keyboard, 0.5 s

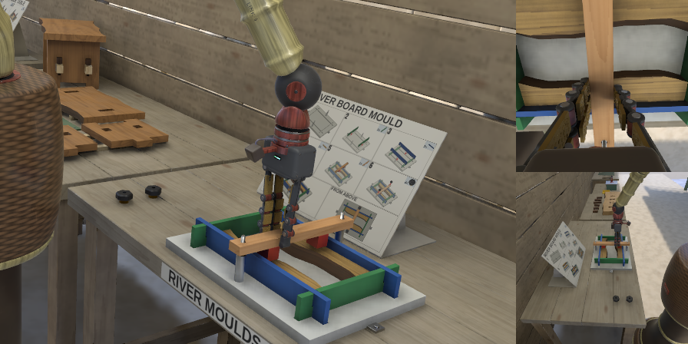R 92 524 1205, -2 100 0, 63 1 -78, 31. Base. Camera 1464, 3 32 95, 99 -10 0

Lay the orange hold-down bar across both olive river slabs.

> f9 x12
